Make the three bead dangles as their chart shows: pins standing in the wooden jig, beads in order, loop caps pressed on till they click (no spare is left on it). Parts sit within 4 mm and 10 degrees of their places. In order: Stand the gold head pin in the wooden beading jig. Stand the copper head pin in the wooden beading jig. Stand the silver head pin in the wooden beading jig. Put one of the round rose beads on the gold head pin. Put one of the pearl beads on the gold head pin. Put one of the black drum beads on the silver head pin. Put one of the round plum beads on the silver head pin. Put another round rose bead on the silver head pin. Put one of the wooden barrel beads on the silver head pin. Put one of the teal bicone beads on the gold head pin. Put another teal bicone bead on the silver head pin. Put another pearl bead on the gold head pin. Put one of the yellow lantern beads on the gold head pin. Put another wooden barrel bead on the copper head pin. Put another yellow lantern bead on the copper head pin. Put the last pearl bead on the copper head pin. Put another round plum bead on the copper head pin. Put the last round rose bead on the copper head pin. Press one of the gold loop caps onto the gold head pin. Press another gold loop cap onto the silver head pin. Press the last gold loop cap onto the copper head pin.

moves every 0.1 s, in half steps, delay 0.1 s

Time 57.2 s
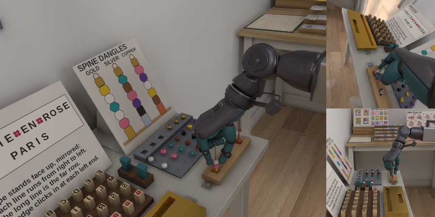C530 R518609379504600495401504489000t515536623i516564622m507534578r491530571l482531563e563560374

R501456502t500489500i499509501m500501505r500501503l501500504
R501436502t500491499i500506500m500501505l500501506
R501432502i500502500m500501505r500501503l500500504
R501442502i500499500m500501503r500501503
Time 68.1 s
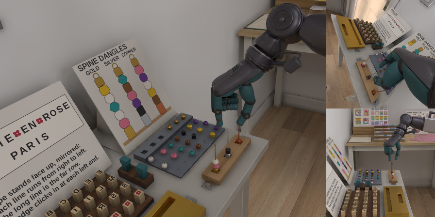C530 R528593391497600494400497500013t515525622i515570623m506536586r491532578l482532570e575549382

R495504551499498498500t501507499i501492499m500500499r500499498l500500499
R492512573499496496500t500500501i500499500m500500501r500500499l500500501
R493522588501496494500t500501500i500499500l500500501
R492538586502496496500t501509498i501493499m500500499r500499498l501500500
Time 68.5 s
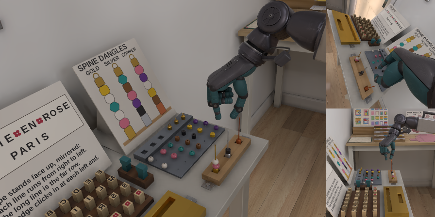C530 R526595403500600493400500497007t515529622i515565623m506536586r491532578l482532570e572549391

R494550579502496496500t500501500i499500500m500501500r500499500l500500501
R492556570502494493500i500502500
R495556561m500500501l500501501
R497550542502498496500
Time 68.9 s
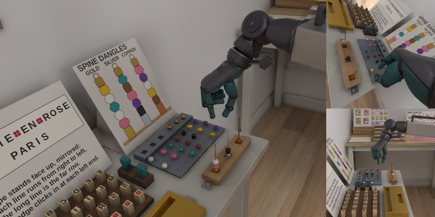C530 R525605418504600494400504494005t515531622i515565623m506537587r492531578l482532571e567556407

R499540523
R500520507
R502508503
hold
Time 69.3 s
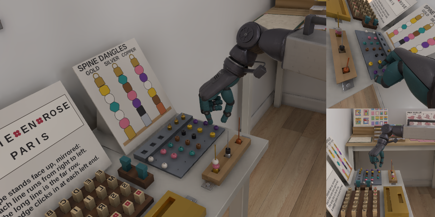C530 R524612423505600495400505493006t515530622i516566622m506536587r492531578l482532571e565563412

hold
R500512500
R500522500
R500524500
R500516500
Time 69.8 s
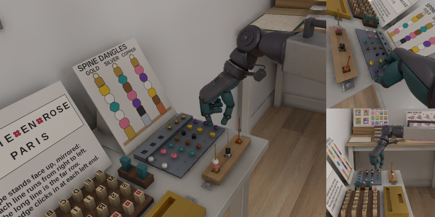C530 R524615422505600495400505493006t515530622i516566622m506536587r492531578l482533571e565565412

hold
R501502502
hold
hold
Rt500503500i499503501
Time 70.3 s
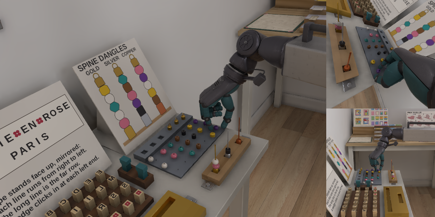C530 R524617422505600495400505493006t515530622i516566623m506536587r492531578l482533571e565567412

Rt500506500i499500500
Ri500499500
Rt500505500i501496500
Rt500504500
Rt500504500
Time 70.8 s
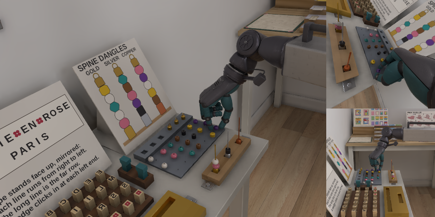C530 R524617422505600495400505493000t515536622i516565623m506536587r492531578l482533571e565567412

Rt500504500i500496500
Rt499500499i500495499
Rt500504498i500496499m500500499r500500499l501500500
Rt501509496i501493498m500498496r500499496l501499497
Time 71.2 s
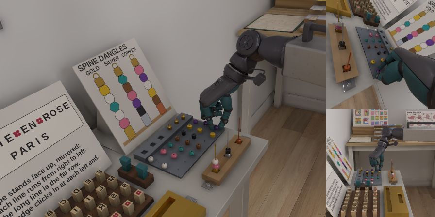C530 R524617422505600495400505493000t515537622i516562622m506536587r492531578l482532571e565567412

Ri501494499l502499496
Rm500498496r500499496
Ri501493499m500498496r500499496l502499496
Ri501492498m501498496r500499496l501499496
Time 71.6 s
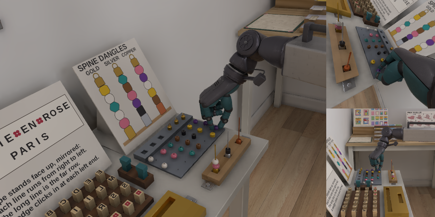C530 R524617422505600495400505493000t515539621i516562622m506534583r492530574l483531566e565567412

Rm501498496r500499496l501499496
Rm500499496r500499496l501499496
R501494502m500499496r500499496l501500497
R501486502m500499496r500499496
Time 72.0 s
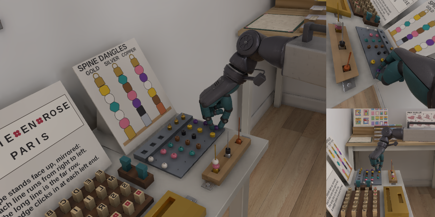C530 R524617422505600495400505493000t515539622i516562622m507533580r492529570l484530561e565567412

R502472499m500499496r500500496l500501498
R502460493m500499496
R504448475
R504438455m500500496r500500497
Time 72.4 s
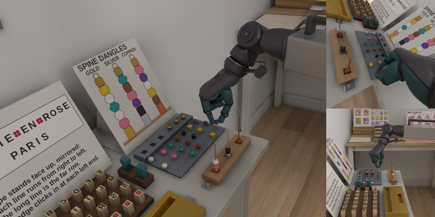C530 R525610421505600495400505493000t515539621i516562622m507532575r492528567l483531558e566562411

R506432438
R506432431
R508446424
R509468421
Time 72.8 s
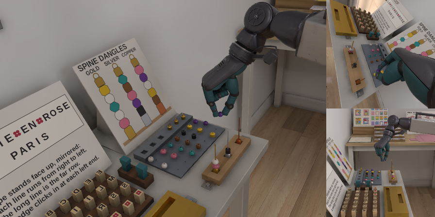C530 R526596408505600496400505494000t515539621i516562622m507533572r492528566l483531558e567551400

R509488431
R506498448498498501500
R503504473
R501502492
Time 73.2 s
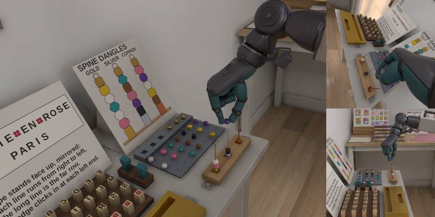C530 R527594394505600496400504493000t515539621i516562622m507533572r492528566l483531558e570548387

hold
hold
hold
R502500496498500501500
R506502491
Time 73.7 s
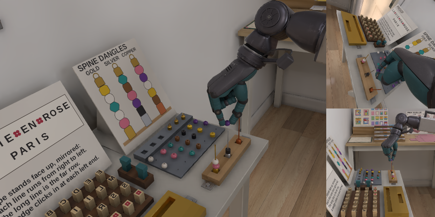C530 R527594394505600495400504493000t515539621i516562622m507533572r492528566l483531558e570548386

R506502488498500504500
R504502489
R502504496500500503500
R498506501
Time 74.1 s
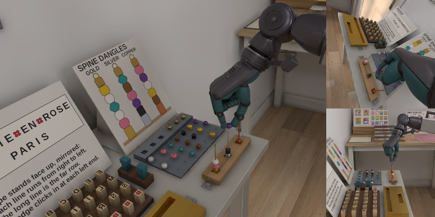C530 R528595391503600494400502493000t515539621i516562622m507533572r492528566l483531558e572549384

R496508505
R495508504
R500510503
R501514502
